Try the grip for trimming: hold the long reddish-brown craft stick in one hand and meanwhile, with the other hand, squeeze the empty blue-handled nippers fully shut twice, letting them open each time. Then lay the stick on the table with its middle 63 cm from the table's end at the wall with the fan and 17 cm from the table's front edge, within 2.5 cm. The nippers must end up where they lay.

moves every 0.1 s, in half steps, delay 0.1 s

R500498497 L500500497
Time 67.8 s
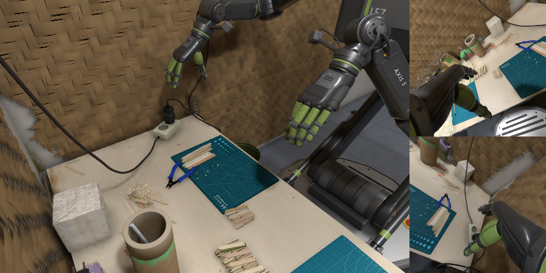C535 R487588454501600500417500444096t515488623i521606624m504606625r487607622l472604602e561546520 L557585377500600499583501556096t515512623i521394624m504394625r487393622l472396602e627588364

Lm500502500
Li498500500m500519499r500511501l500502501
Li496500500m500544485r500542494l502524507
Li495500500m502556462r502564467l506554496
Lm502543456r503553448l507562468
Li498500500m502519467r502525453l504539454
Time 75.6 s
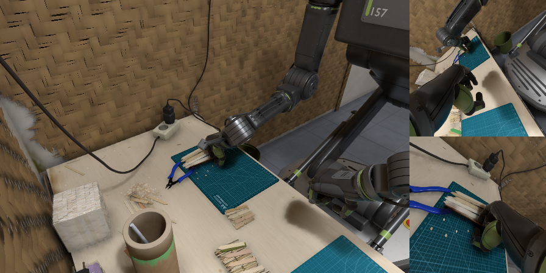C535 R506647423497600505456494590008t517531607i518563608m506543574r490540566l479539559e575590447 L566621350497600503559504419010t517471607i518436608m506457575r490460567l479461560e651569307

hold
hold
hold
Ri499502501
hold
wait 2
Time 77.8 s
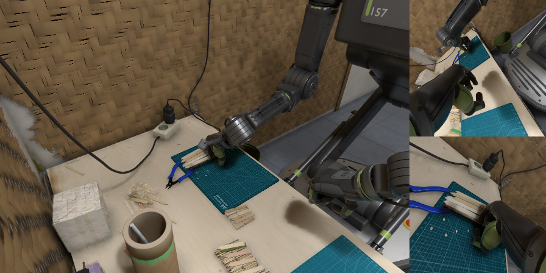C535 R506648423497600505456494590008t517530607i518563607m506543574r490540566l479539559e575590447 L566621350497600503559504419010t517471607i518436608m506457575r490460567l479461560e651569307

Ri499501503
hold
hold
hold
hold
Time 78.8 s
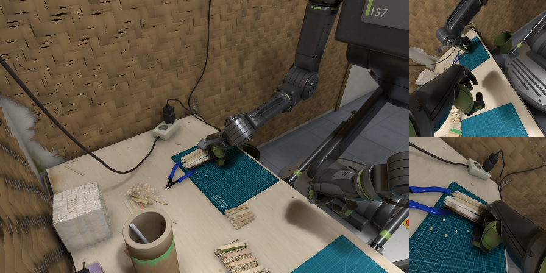C535 R506647423497600505456494590008t517530607i518563608m506543574r490540566l479539559e575590447 L566621350497600503559504419010t517471607i518436608m506457575r490460567l479461560e651569307

hold
hold
hold
Ri499502502
hold
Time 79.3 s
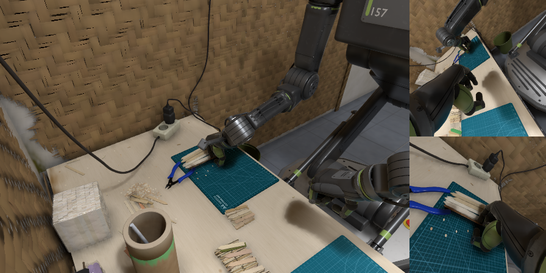C535 R506647423497600505456494590008t517530607i518563608m506543574r490540566l479539559e575590447 L566621350497600503559504419010t517471607i518436608m506457575r490460567l479461560e651569307

hold
hold
hold
hold
hold
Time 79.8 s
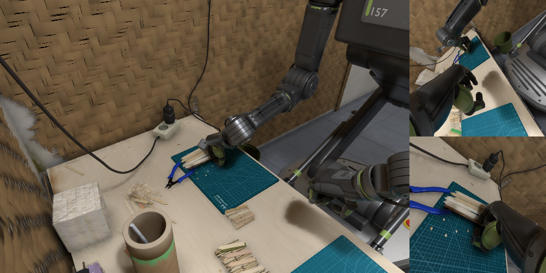C535 R506647423497600505456494590008t517531607i518563608m506543574r490540566l479539559e575590447 L566621350497600503559504419010t517471607i518436608m506457575r490460567l479461560e651569307

hold
Ri499503502
hold
hold
hold
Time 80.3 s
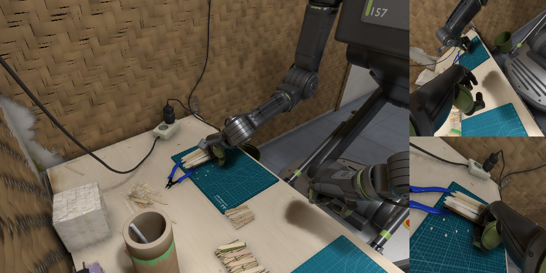C535 R506647422497600505456494590008t517531607i518563608m506543574r490540566l479539559e575590447 L566621350497600503559504419010t517471607i518436608m506457575r490460567l479461560e651569307

hold
hold
hold
hold
hold
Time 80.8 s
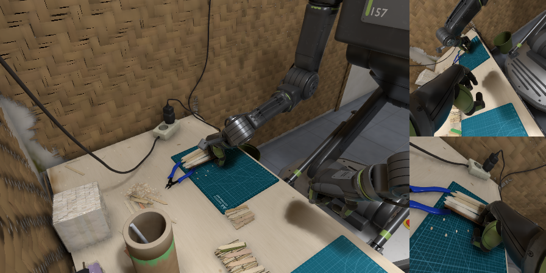C535 R506647422497600505456494590008t517531607i518563608m506543574r490540566l479539559e575590447 L566621350497600503559504419010t517471607i518436608m506457575r490460567l479461560e651569307

hold
hold
Ri499502502
hold
hold
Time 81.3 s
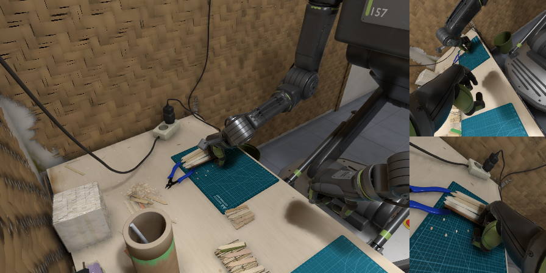C535 R506647422497600505456494590008t517531607i518563608m506543574r490540566l479539559e575590447 L566621350497600503559504419010t517471607i518436608m506457575r490460567l479461560e651569307

hold
hold
hold
hold
hold
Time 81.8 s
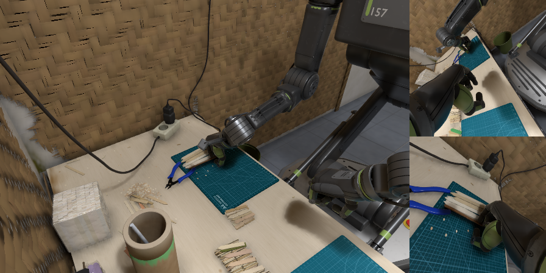C535 R506647422497600505456494590008t517530607i518563608m506543574r490540566l479539559e575590447 L566621350497600503559504419010t517471607i518436608m506457575r490460567l479461560e651569307

hold
hold
R500502503i499501503
R502496501
R504496498498504499500i500501502
R506500495500506500500
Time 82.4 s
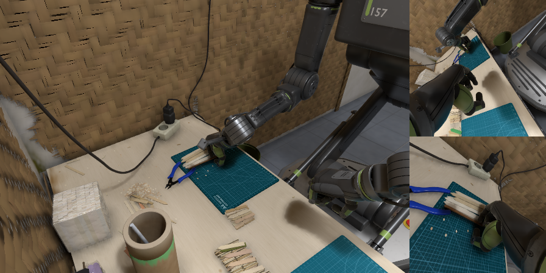C535 R506647422498600505456494590008t517530607i517564609m506543574r490540566l479539559e575590447 L566621350497600503559504419010t517471607i518436608m506457575r490460567l479461560e651569307

R506502492500508500500
R506502489500508500500
R506502489500508500500i500500499
R506502489498508499500i500499499
Ri500499499
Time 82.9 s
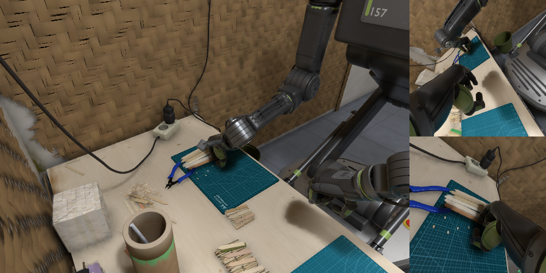C535 R508647420498600505462494592008t517530607i518564609m506543574r490540566l479539559e576589444 L566621350497600503559504419010t517471607i518436608m506457575r490460567l479461560e651569307

R501500498i500499499
hold
hold
hold
hold
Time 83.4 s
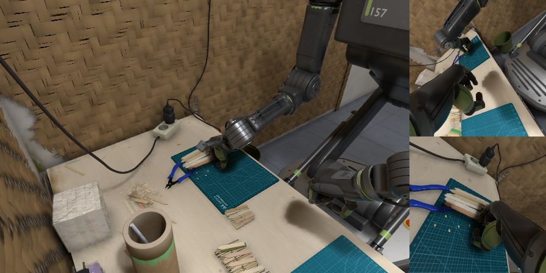C535 R508647419498600504464495593008t517530607i518563608m506543574r490540566l479539559e575589443 L566621350497600503559504419010t517471607i518436608m506457575r490460567l479461560e651569307

hold
R498492503502498501500t500501499i500498499
R496488509503494500500t501504498i501496498m500500498r500500499l500500499
R494490518504488501500t500502499i500498499m500500499l500501500
R491494526505482504500t501505498i501496498m500500498r500500498l500501499
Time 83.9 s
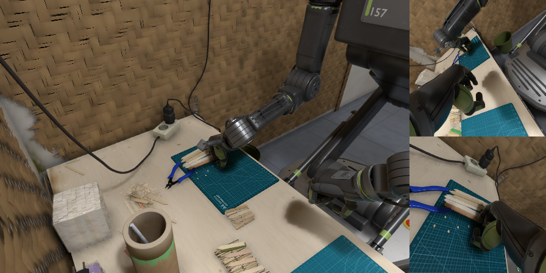C535 R508646420498600505462494592006t517532606i518562607m506543574r490540566l479539559e576589444 L566621350497600503559504419010t517471607i518436608m506457575r490460567l479461560e651569307

R492500524505482504500t500499501i500501501m500500501r500500501l500500501e501504538
R495504516503488502500t500501500i500498500r500501500l501500500
R498508509t499498501i499502501r500500501l501500501
R499510502500498500500t500499501
R500510500i500501501
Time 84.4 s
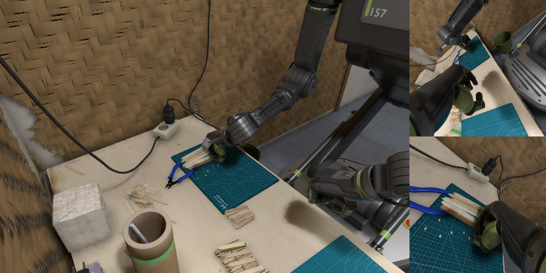C535 R506647425495600508452490587003t518534606i518560607m506543574r490540566l479539559e576590451 L566621350497600503559504419010t517471607i518436608m506457575r490460567l479461560e651569307

R500508500
Ri500500501
R500506500
hold
Ri499501502
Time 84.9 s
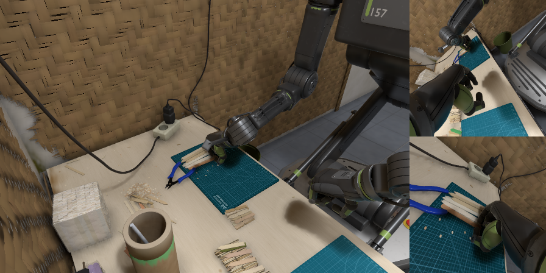C535 R506648425495599508451490587004t518533607i518560606m506543574r490540566l479539560e576590451 L566621350497600503559504419010t517471607i518436608m506457575r490460567l479461560e651569307

hold
Ri499502503
Rt500505500i500497502
R501506498
R502506497i501496501
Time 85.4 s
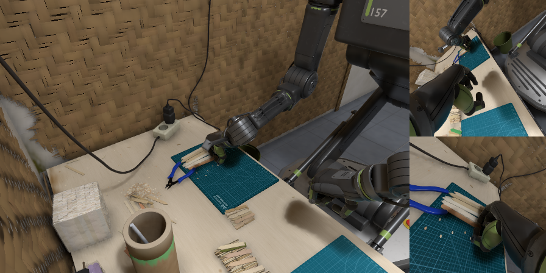C535 R506648425494599508451490587003t518533607i518560607m506543574r490540566l479539560e576590451 L566621350497600503559504419010t517471607i518436608m506457575r490460567l479461560e651569307

Ri501496501
Rt500498499i500500501
Rt500501497i500498499m500500498r500500498l500500498
Rt500502497m500500497r500500497
Rt500503498i500497500m500500497l500500497
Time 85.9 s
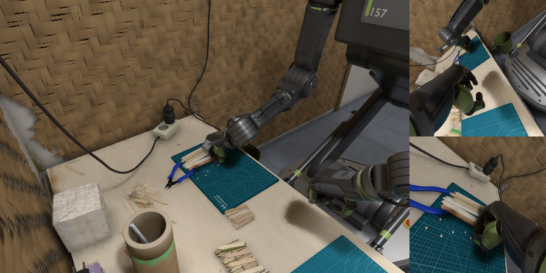C535 R506648425494599508451490587000t518535606i519556606m506543574r490540566l479539559e576590450 L566621350497600503559504419010t517471607i518436608m506457575r490460567l479461560e651569307

Rm500500497r500500497
Rm500500497r500500497l501500498
Ri500498500m500500497l501501498
Rm500500497r500500497l500501498
hold
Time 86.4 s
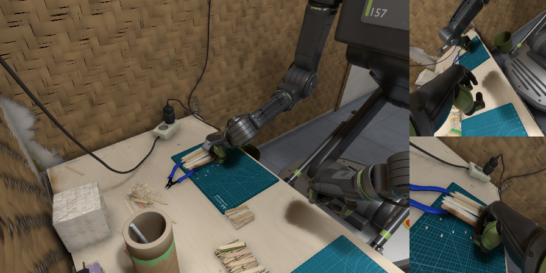C535 R506648425494599508451490587000t518535606i519556606m506544569r490540561l479540555e576590450 L566621350497600503559504419010t517471607i518436608m506457575r490460567l479461560e651569307

Rm500500497r500501498l500500498
hold
hold
Rt500504498m500501499r500501499l500501499
hold
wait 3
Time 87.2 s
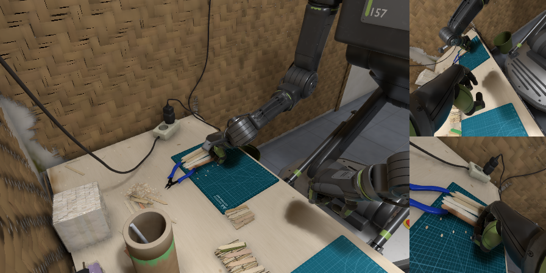C535 R506648425495600508451490587000t518535606i519556606m506544564r490541558l478541552e576590450 L566621350497600503559504419010t517471607i518436608m506457575r490460567l479461560e651569307

hold
hold
hold
hold
hold
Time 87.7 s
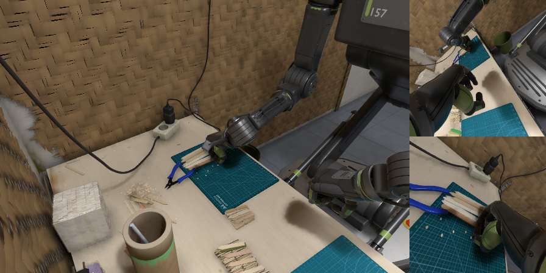C535 R506648425495600508451490587000t518535606i519556606m506544564r490541558l478541552e576590450 L566621350497600503559504419010t517471607i518436608m506457575r490460567l479461560e651569307

R503498502
R503492502
R506488505
R508486506
R512484507
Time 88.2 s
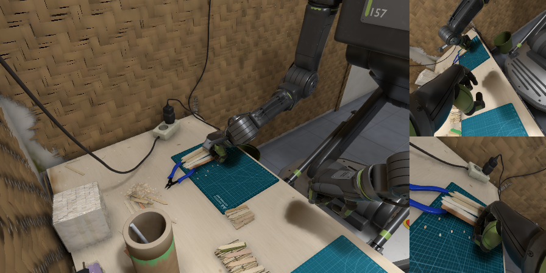C535 R507647425495600508451490587000t517535606i519556607m506544564r490541558l478541552e577590451 L566621350498600503559504419010t517471607i518436608m506457575r490460567l479461560e651569307

R514482508
R517478510t501503499i501496498r499501499
R516476509
hold
R502494501
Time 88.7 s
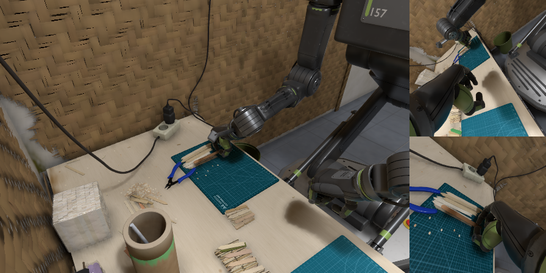C535 R511642427495600508451490587000t518535606i519556607m506544564r490542557l478541552e581590454 L566621350497600503559504419010t517471607i518436608m506457575r490460567l479461560e651569307

hold
hold
R518500486498498499500
R540498470498494499500
R564498455498494499500e534500491
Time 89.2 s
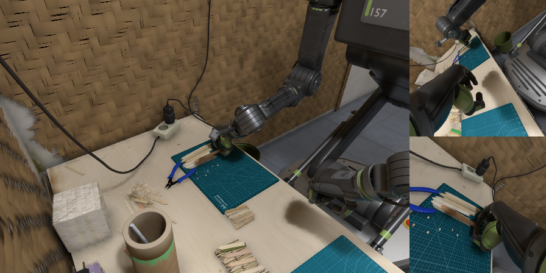C535 R512641426495600508451491587000t518535607i519555607m506544564r490542557l478541552e582590454 L566621350498600503559504419010t517471607i518436608m506457575r490460567l479461560e651569307

R575498447498494499500
R580498440497494498500e531498488
R579500442497494498500e519498494
R561514456498492499500e506500499
R540526470500492497500e495500504
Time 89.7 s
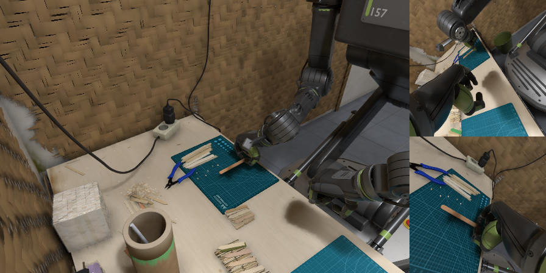C535 R532640412496600506445493584000t518535607i519555607m506544564r490542557l478541552e590590451 L566621350497600503559504419010t517471607i518436608m506457575r490460567l479461560e651569307

R521530486498494496500e492500507
R508528496497494498500
R501522498497494498500
R500514500497494498500
hold
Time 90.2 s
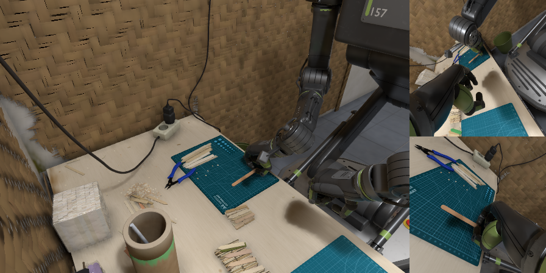C535 R538647408497600504440495580000t518535607i519555607m506544564r490542557l478541552e589590452 L566621350497600503559504419010t517471607i518436608m506457575r490460567l479461560e651569307

R499502502498498499500
hold
hold
Rt500502499i500498499
Rt500500501i500499500
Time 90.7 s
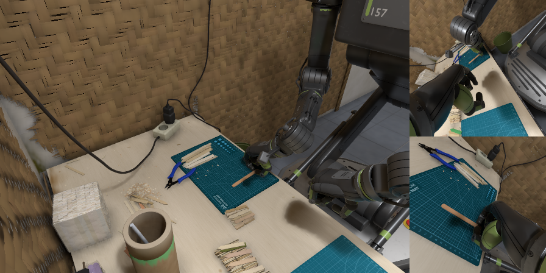C535 R538648408498600502439497579000t518535606i519555607m506544564r490542557l478541552e589590453 L566621350497600503559504419010t517471607i518436608m506457575r490460567l479461560e651569307

Rt500498500i500502500
R500502500t500495500i500505500
Rt499490500i499512500m500499502r500500502l500500502
Rt499491500m500499506l500499504
Rt499490502m500500506r500498506l500499503
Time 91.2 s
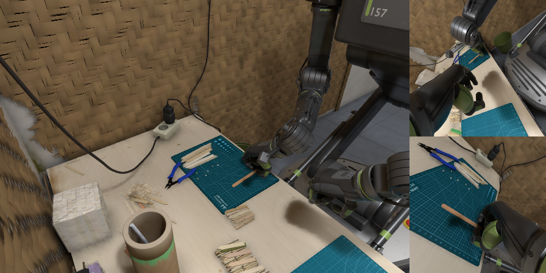C535 R538648408498600503439497579009t517530605i519563607m506544565r490542558l478541553e589590453 L566621350497600503559504419010t517471607i518436608m506457575r490460567l479461560e651569307

Rt500492502i499502501m500500506l501497504
Rm500500505r500500503l501498503
Rt500495501r500500502l501499503
R500496500t500497501r500500502
R500484500t500498500i500499499r500499503
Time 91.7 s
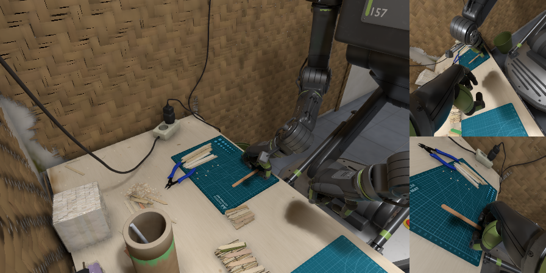C535 R538648408498600502439497579018t517522606i517567608m506543574r490541564l479539558e589590453 L566621350497600503559504419010t517471607i518436608m506457575r490460567l479461560e651569307

R499468502500496500500t500505499i501495498m500500499r501500500l500501499
R496454502500490500500t500509498i501492497m500500497r500500497l501500497
R478446503500488500500t500504500i499501500m500500501r500500501l500500501 L492502511
R448442503500486500500t500501501i499504502 L478508529
R419452501500486497500m500500502r500500502l500500502e439500504 L461516551
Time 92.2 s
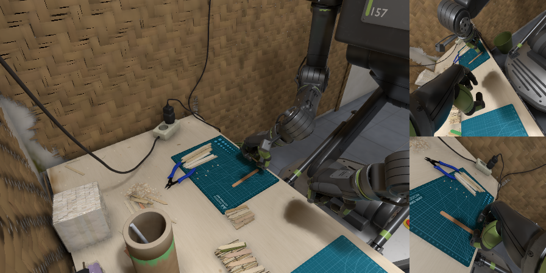C535 R535637408498600502433497574011t517527606i518564606m506543573r490540564l479539558e589590456 L565621352497600503559504419010t517471607i518436608m506457575r490460567l479461560e650569307

R400474503500486497500r500500501e428498503 L445522569498498499500
R392490504498486499500i500501500 L439526581
R391496505498486499500 L436526585500498500500
R392494504500484500500 L436524585
R394494505500484500500 L436526585500498500500
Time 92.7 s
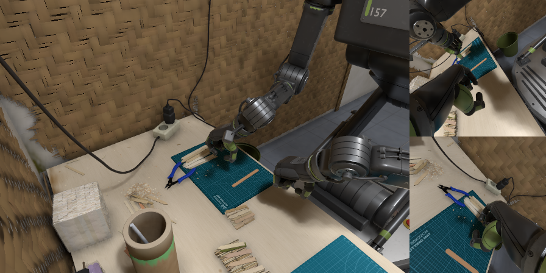C535 R508632409500600501424499565015t517526607i517568608m506543574r490540566l479539559e571589456 L550628371498600503560503420010t517471607i518436608m506457575r490460567l479461560e634578319

R396494505497486500500 L436526585
R403494502497486500500e436480499 L439526584500498503500
R419494501500486500500 L444522578500498503500
R439494501500486500500 L453518565
R462494501497488500500 L463514550499498502500
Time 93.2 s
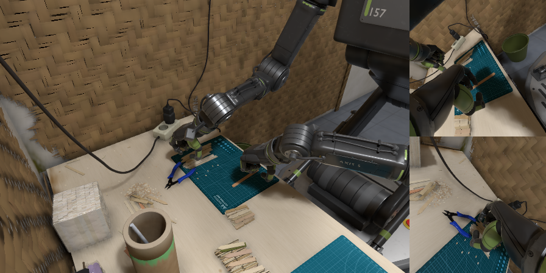C535 R483632410500600501416500554015t517526607i517568608m506543574r490540566l479539559e554585455 L534635393499600503561503421010t517471607i518436608m506457575r490460567l479461560e616581338

L474510535499496502500
L484504521e482494514
L494502508
L499498502502500501500
L503498500
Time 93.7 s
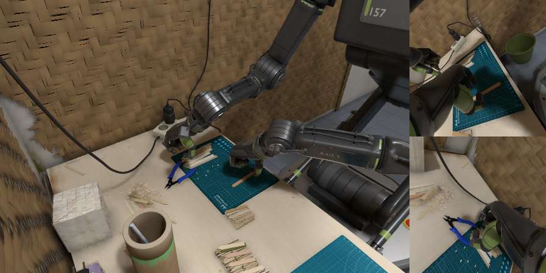C535 R479631410500600500414500551015t517526607i517568608m506543574r490540566l479539559e551583455 L528637400498600502562503422010t517471607i518436608m506457575r490460567l479461560e609580345

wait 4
R501496498
hold
hold
hold
Rt501500501i500501502m500500501
Rt501494509i500509511m499501512
Rt501482516i500523517m498511532
Rt500470516i504532514m499540547
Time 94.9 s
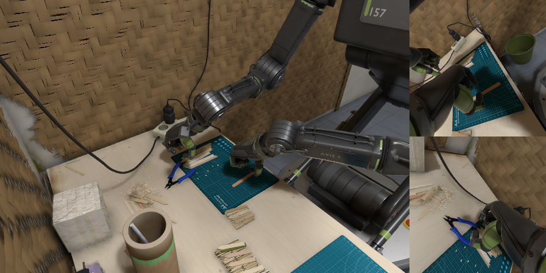C535 R479631410500600500414500551017t518525609i517570612m506543577r490540566l479539559e551583455 L529637400498600503562503422010t517471607i518436608m506457575r490460567l479461560e609580345

Rt498470508i506527505m501559538
Rt499480501i506514499m502552518
Rt498491499i504505499m501525503
Rt499496499m500510499
Rt499497500m500504500
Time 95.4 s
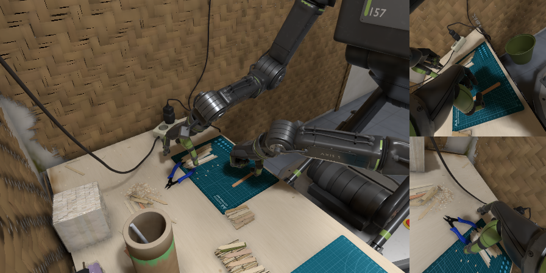C535 R479631410500600500414500551096t516490624i523602625m506602625r490540566l479539559e551583455 L529637400498600503562503422010t517471607i518436608m506457575r490460567l479461560e609580345

hold
hold
R503510500t500504501i500494501m500495500 L498508499
R504522501502502501500t499512501i500492501m500488500 L496520499e488494499
R506536499502504501500t499509501i500492501 L493532500e481488496
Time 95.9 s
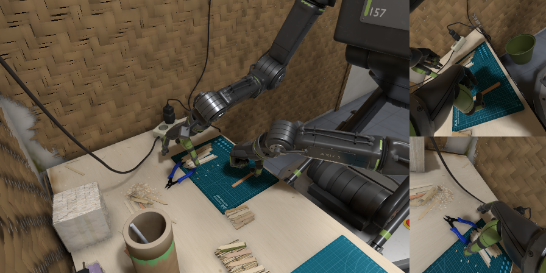C535 R479632410500600500414500551096t516488623i524604625m506605625r490540566l479539559e552583455 L528638400498600503562503422010t517471607i518436608m506457575r490460567l479461560e609580345

R506544499500506500500t500506500i500495500m500495500 L492538497e478488496
R503538500t500503500m500499500 L495534496e483490500
R502528501500504500500t500509501i500495500m500496500r500500498l500500499 L497524498e489494502
R502518501500504500500t500501500i500499500m500499500r500501500l501500500 L500516500e492494501
R501512498500504500500r500501500 L503510500e492494497
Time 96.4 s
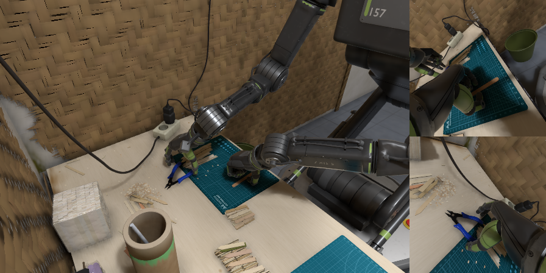C535 R480642410500600500416500554079t515500624i524595625m506595625r490540566l479539559e553584453 L527647400498600503562503422010t517471607i518436608m506457575r490460567l479461560e604577345

Rr500500501l500500501 L503510500
hold
L503508500
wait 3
R500500500 Lt500500502
Li499500501
hold
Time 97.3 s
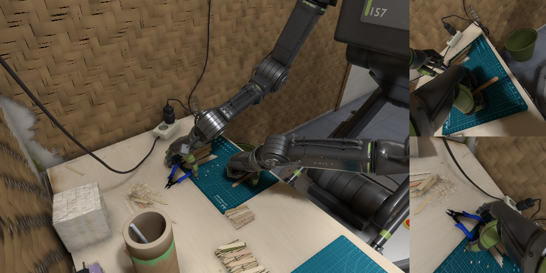C535 R480644410500600500417500556080t515500624i524594625m506594625r490540566l478539560e553584452 L527647400498600502562503422010t517471606i518436607m506457575r490460567l479461560e603576344

hold
hold
L503502500t500496501i500504500
L503498500i500505500e497496490
R500498500 L503498500t500495500i501505500
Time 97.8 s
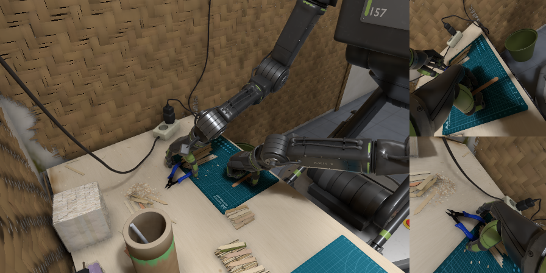C535 R480644410500600500417500556080t515499624i524594625m506594625r490540566l478539560e553584452 L527647400498600502562503422008t517470607i518437608m506457574r490460567l479461560e603576344

Li500505500
Li500505500
Lt500498500i500505500
Lt500503500i501505500
Li501505500
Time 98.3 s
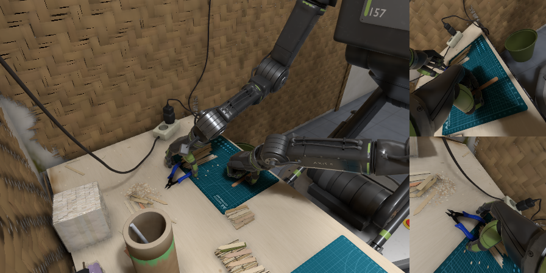C535 R480644410500600500417500555080t515499624i524594625m506594625r490540566l478539560e553584452 L527647400498600503562503422000t517465607i519444608m506457574r490460567l479461560e603576343

Lt500499499i500502499m500500499r500500499
Lt501495498i501503497m500500497r500500497l500500498
Ll500500497
Lm500500497r500500497
Li500504498m500500497r500500497l501500497
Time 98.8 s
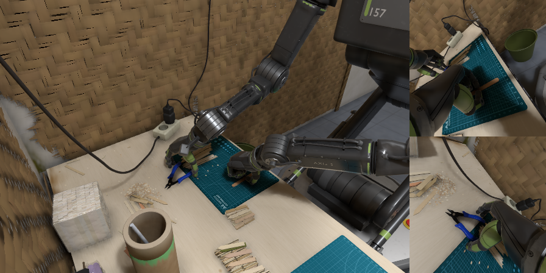C535 R480644410500600500417500555080t515499624i524594625m506594625r490540566l478539560e553584452 L527647400498600503562503422000t518466606i520446608m506457572r490460564l479461557e603576343

Lm500500497r500500497
Lm500500497r500500497l501499498
L500492500m500500497r500500497l500499498
L500486500e494492488
L501482498t500496498m500500497r500499498l500499498e492488481
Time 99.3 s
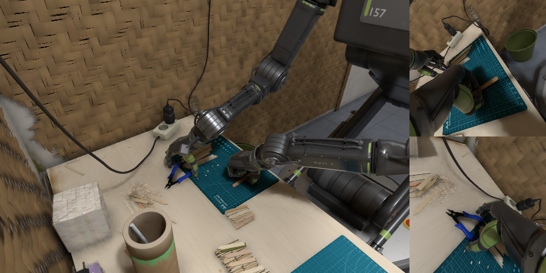C535 R480644410500600500417500555080t515499624i524594625m506594625r490540566l478539560e553584452 L527646400498600503562503422000t518466607i519445608m506457567r490460560l479460554e603576342

L501480498e493490482
L500474500e496492485
L502468501m500499499r499499499
L502458497
L504450488
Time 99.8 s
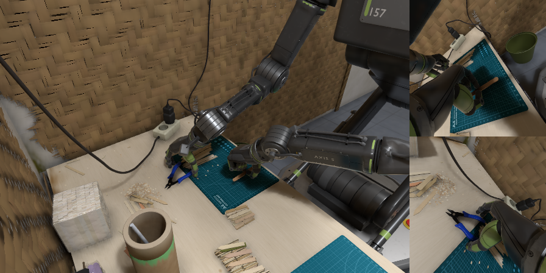C535 R480644410500600500417500555080t515499624i524594625m506594625r490540566l478539560e553584452 L527640400498600503562503422000t518466607i519445608m506456564r490459558l479459552e602573338

L512448464
L521456438
L527474420
L531492413
L531504408e549494449
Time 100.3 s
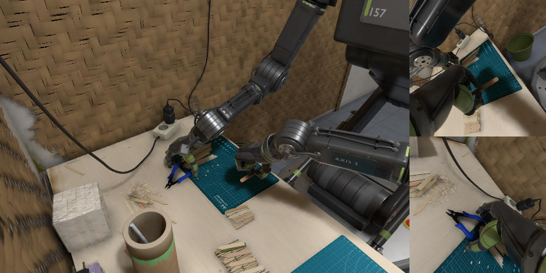C535 R480644410500600500417500555080t515499624i524594625m506594625r490540566l478539560e553584452 L531630385498600502562503422000t517466607i519445608m506456564r490458558l479459552e607571325

L531504408
L531504408
L529504409
L528502416
L525502426
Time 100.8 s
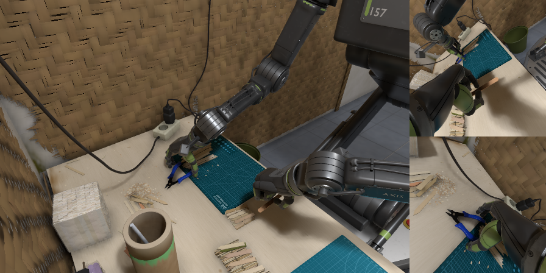C535 R480644410500600500417500555080t515499624i524594625m506594625r490540566l478539560e553584452 L539631361498600503562503422000t517466607i519445608m506456564r490458558l479459552e620568312

L521502443
L514502458
L507500478
hold
hold
